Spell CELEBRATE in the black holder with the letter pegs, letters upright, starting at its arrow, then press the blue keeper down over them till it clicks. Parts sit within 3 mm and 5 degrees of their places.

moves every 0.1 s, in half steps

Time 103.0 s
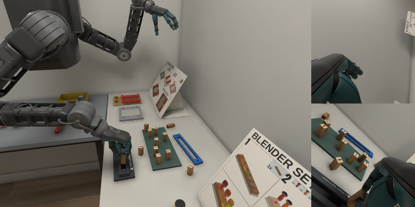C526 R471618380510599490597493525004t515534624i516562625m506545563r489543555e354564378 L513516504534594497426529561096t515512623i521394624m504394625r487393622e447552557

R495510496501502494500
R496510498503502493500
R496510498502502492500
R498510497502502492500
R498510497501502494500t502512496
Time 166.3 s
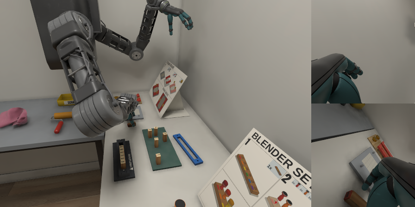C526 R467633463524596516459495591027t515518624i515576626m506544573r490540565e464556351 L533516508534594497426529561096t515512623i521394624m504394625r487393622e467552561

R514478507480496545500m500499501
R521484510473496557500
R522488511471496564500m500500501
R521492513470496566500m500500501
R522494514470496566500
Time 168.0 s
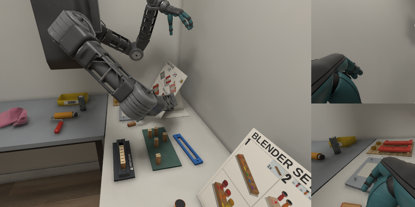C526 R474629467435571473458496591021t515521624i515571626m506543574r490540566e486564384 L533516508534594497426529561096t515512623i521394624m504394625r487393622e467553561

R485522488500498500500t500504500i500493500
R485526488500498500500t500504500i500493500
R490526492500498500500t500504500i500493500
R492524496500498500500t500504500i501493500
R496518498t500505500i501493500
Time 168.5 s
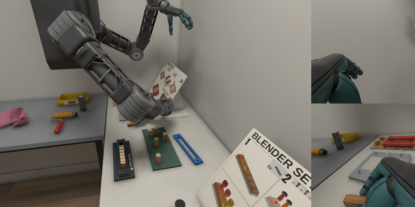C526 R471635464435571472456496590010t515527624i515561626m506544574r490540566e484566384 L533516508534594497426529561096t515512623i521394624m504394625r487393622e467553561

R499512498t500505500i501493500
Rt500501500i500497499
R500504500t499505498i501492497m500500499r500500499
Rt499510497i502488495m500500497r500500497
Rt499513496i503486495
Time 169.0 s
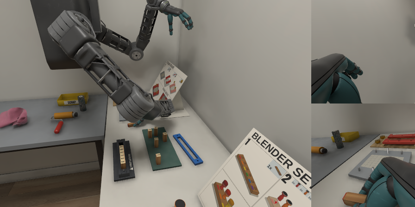C526 R471636464435571471456496590007t517529624i516557626m506544573r490540565e484566385 L533516508534594497426529561096t515512623i521394624m504394625r487393622e467553561

Ri502487495m500500497r500500497
Ri502487495m500500497r500500497
R500500500m500500497
R500486500m500500497r500500497
R500466500501498497500
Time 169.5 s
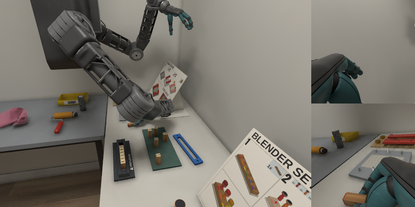C526 R471636464435571471456496590006t516529624i516557625m506544569r490540561e484566384 L533516508534594497426529561096t515512623i521394624m504394625r487393622e467553561

R498444501505490487500t499509498i501491497m500500497r500501497e515472475
R497434499514480474500t500506499i501494498m500500497e520462469
R493440500523472463500t500507499i501493498r500502499e516462467
R489454498530466455500i501494498
R488466496536462454500t501507498r500501501
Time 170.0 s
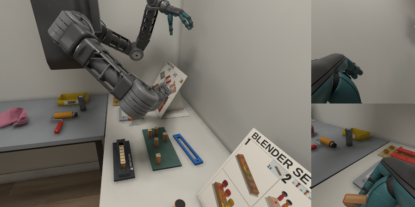C526 R471623464457586472442497581007t514528625i516557626m507544565r490542557e488558376 L533516508534594497426529561096t515512623i521394624m504394625r487393622e467553561

R491472494538460457500m500500501
R492476491542460459500
R492478491546460461500
R492478491548460465500
R493480490551460468500
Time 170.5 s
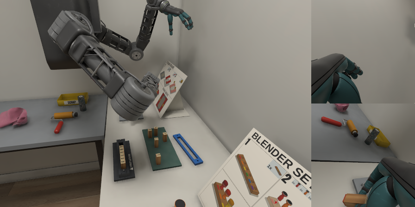C526 R470617464499600502416498554007t514529624i516557626m507544566r490542558e484552365 L533516508534594497426529561096t515512623i521394624m504394625r487393622e467553561

R497482488554460473500t502508499i501493498
R498484487555460477500t502509498i501492497m500500499
R498502487555460482500t502510498i502490497m500501498r500500499
R499526491558460485500t501507498i501494498e466492468
R500552493551466490500
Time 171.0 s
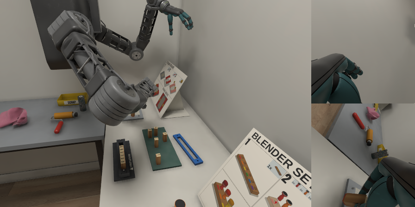C526 R469615463508583555401499516007t515529624i516557626m507545564r490542557e474548352 L533516508534594497426529561096t515512623i521394624m504394625r487393622e467552561

R503568493539474493500m500499501r500500501
R501566497524484496500
R500552500t501506499i501493498
R500530500
hold
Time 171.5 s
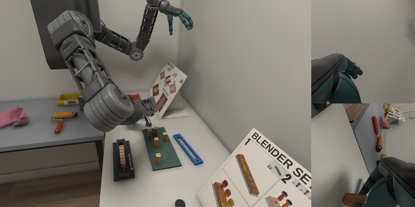C526 R469628462503571571400501503007t515529624i516557626m507544565r490542558e471554354 L533516508534594497426529561096t515512623i521394624m504394625r487393622e467552561

hold
hold
R501502502
R501506502
R500508500
R499510498
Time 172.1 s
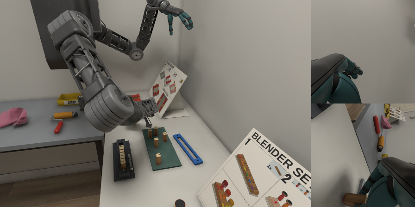C526 R469629463503571571400501503007t515529624i516557626m507544565r490542558e471554354 L533516508534594497426529561096t515512623i521394624m504394625r487393622e467552561

R500510500
R500510500
R500500500
Rt501508498
hold
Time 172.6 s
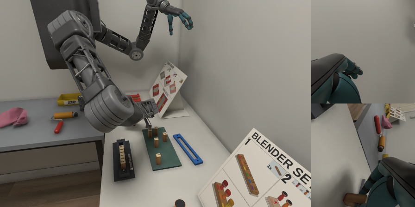C526 R469630462503571571400501503007t515529624i516557626m507544565r490542558e471555354 L533516508534594497426529561096t515512623i521394624m504394625r487393622e467552561

hold
hold
hold
Rt501507499
R500498500t500503499i500497499
Rt500499500i500501500
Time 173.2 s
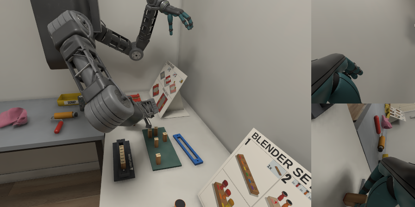C526 R469630462503571571400501503008t515528624i516558626m507544565r490542558e471555354 L533516508534594497426529561096t515512623i521394624m504394625r487393622e467552561

Rt500498500i500502500
Rt500496500i499504500
Rt500489500i499515500m500500502r500499502
Rt500488500i499516500m500501504r500499505
Rt500495500m500500504r500499505
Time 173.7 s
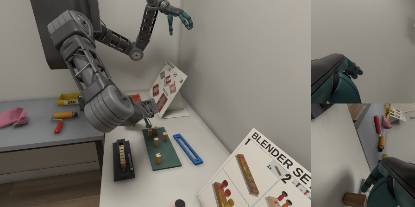C526 R469630462503571571400501503027t515517624i515573626m507544568r490541562e471555354 L533516508534594497426529561096t515512623i521394624m504394625r487393622e467552561

Rm500499505r500499505
Rm500499505
R500498500
R500488500496500501500
R501476502487500502500
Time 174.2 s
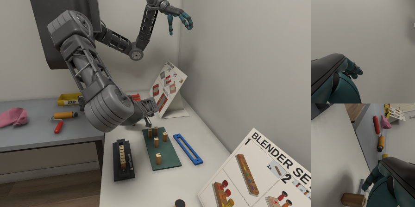C526 R469629462503572569400501503026t515518624i515576626m507543574r490540566e471554354 L533516508534594497426529561096t515512623i521394624m504394625r487393622e467552561

R502470506466500504500
R501470512448502506500
R502474518437502507500
R502480518431502508500
R502484521429500510500
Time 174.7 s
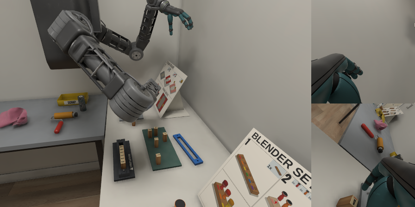C526 R470623464499597525400497505026t515518624i515576626m507543574r490540566e484554367 L533516508534594497426529561096t515512623i521394624m504394625r487393622e467552561

R500486522431500508500
R501488526434500509500e556504622
R501490526438500508500
R502494525451500507500
R499496520469500504500
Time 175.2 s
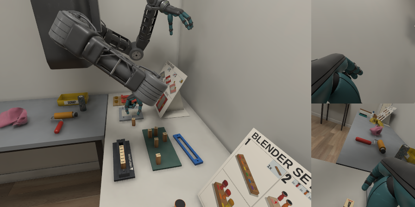C526 R470621468492596474400494507026t515518624i515576626m507543574r490540566e496556395 L533516508534594497426529561096t515512623i521394624m504394625r487393622e467552561

R498498508484500501500
hold
R500500500
hold
hold
hold
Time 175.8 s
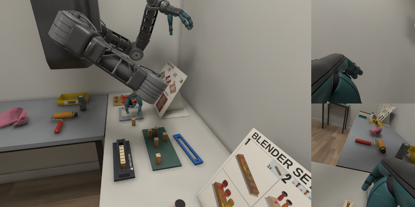C526 R470620469492595470400494507026t515518624i515576626m507543574r490540566e496556400 L533516508534594497426529561096t515512623i521394624m504394625r487393622e467552561

R500484500
R500466500
R502456499
R502460499
R500476500
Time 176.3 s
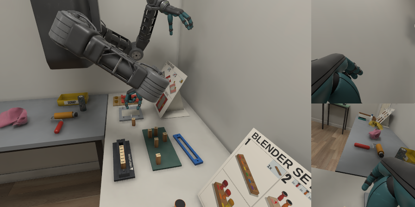C526 R470612469492595470400494507026t515518624i515576626m507543574r490540566e498554398 L533516508534594497426529561096t515512623i521394624m504394625r487393622e467552561

R500490500
hold
hold
B499500500
B493500500
B481500500
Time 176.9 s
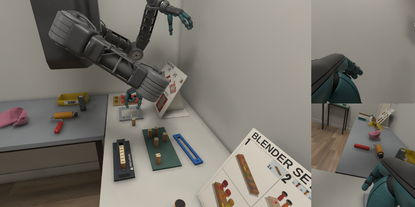C526 R469611468492595470400494507026t515518624i515576626m507543574r490540566e497554398 L533516508534594497426529561096t515512623i521394624m504394625r487393622e466552561

B467500500
B455500501
B445500501
B439500501
B435500501
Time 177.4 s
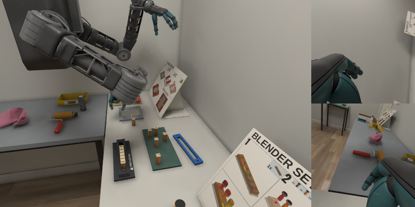C526 R446611464492595470400494507026t515518624i515576626m507543574r490540566e474554393 L509516503534594497426529561096t515512623i521394624m504394625r487393622e443552556

B436500501
B439500501
B445500501
B454500500
B466500500
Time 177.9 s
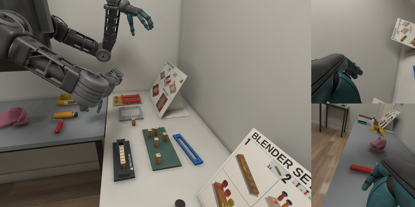C526 R418612458492595470400494507026t515518624i515576626m507543574r490540566e444554387 L481516498534594497426529561096t515512623i521394624m504394625r487393622e413552550

B480500500
hold
hold
hold
hold
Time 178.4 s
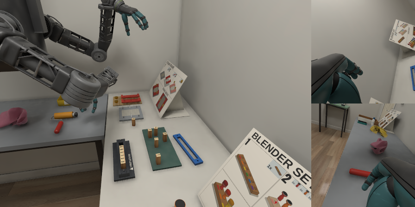C526 R412611457493595470400494507026t515518624i515576626m507543574r490540566e440554386 L475516496534594497426529561096t515512623i521394624m504394625r487393622e408552549

hold
hold
hold
R516502502503500501500
R536506503504500499500
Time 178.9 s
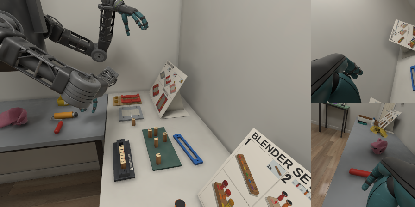C526 R412612457492595471400494507026t515518624i515576626m507543574r490540566e440554386 L474516496534594497426529561096t515512623i521394624m504394625r487393622e408552549

R568510505513500498500
R591512506521500498500
R599512503529500497500
R596514503537500497500
R592514501542500498500e498492468
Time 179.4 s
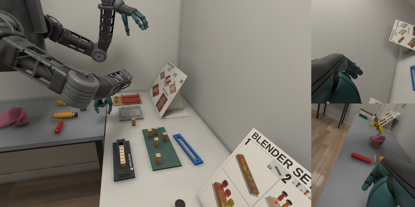C526 R434615459493599491400494506026t515518624i515576626m507543574r490540566e440552382 L474516496534594497426529561096t515512623i521394624m504394625r487393622e408552549

R590514502544500497500
R593514502545500496500
R593516502541500496500
R597518505535500498500
R597516507528500498500
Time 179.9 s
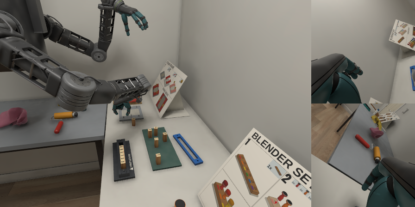C526 R458619461495596528400493503026t515518624i515576626m507543574r490540566e439553380 L474516496534594497426529561096t515512623i521394624m504394625r487393622e408552549

R577512506518500498500
R549508505
R524504503502500499500
hold
hold
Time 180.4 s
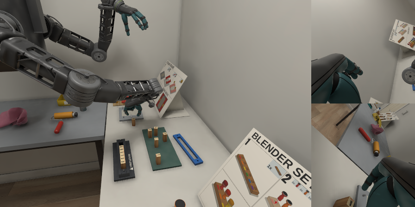C526 R470620463495593536400494503026t515518624i515576626m507543574r490540566e440553387 L474516496534594497426529561096t515512623i521394624m504394625r487393622e408552549

hold
R500510500t500505500i500493500
R499518503500498500500e501500509
R501526504t500505500i500493500e500502514
R501528504t500504500i500493500e498504516
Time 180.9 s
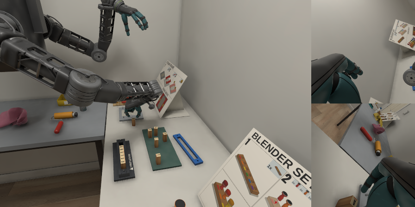C526 R470623463495593535400494502019t515522624i515570626m507543574r490540566e440553388 L474516496534594497426529561096t515512623i521394624m504394625r487393622e408553549

R499528503t500504500i501493500
R498524501t500504500i501493500
R500518500t500505500i501493500
R500512500t500505500i501493500
R501506502t500505500i501493500
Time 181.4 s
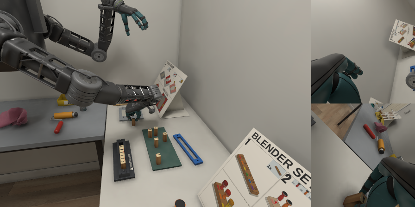C526 R470629463495593535400494502008t515529625i516559626m507543574r490540566e440555391 L474516496534594497426529561096t515512623i521394624m504394625r487393622e408552549

Rt500502499i500495498
Rt501507498i501491497m500500499r500500499
Rt501512496i502487495m500500497r500500497
Rt501515496i502488495
Rt501515496i502487495m500500497r500500497
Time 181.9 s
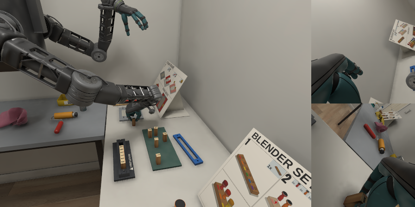C526 R470629463495593535400494502006t515529624i516557626m507543571r490540563e440555392 L474516496534594497426529561096t515512623i521394624m504394625r487393622e408552549

Rm500500497r500500497
Rt502514496m500500497
R500490500m500500497r500500497
R500472500
R501450497499510496500m500500497r500501497
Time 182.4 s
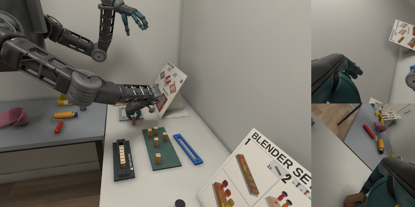C526 R470627463495593535400494502006t515530624i516557626m507544567r490540559e440554390 L474516496534594497426529561096t515512623i521394624m504394625r487393622e408552549

R498432494498528489500
R493430483497546485500m500500497
R490442468496556483500m500501498r500501499e475476380
R488462457495562482500
R487478456493564483500
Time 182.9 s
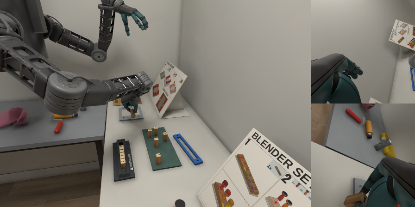C526 R470612457521593529409508541006t515530624i516557626m507545564r490542556e436549364 L474516496534594497426529561096t515512623i521394624m504394625r487393622e408553549

R487490458490568485500
R489496462489570488500m500500499r499501499
R491498465491570490500
R494500466491572494500
R496500469492572496500
